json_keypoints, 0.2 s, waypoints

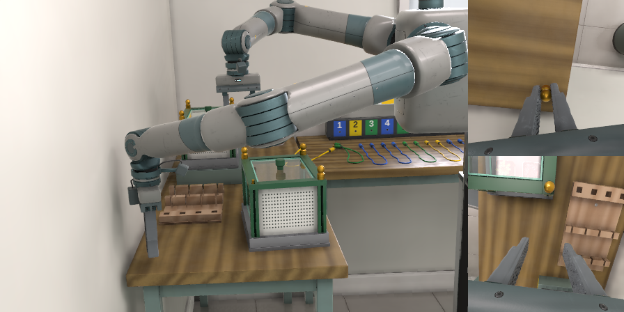R 572 -123 236, 0 0 -100, 99 13 0, 60. L 735 314 40, 1 1 -100, -38 93 0, 18. Base. Camera 334 1522 586, 15 -96 -25, -99 -14 -5
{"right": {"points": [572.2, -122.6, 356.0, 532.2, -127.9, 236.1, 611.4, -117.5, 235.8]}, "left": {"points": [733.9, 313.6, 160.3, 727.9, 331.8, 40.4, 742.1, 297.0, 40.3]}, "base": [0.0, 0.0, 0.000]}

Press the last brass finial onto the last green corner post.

{"right": {"points": [572.3, -122.8, 356.2, 532.1, -128.4, 236.2, 612.1, -117.7, 236.1]}, "left": {"points": [688.0, 295.2, 205.9, 685.3, 304.7, 85.9, 693.1, 285.9, 85.9]}, "base": [0.0, 0.5, 0.001]}
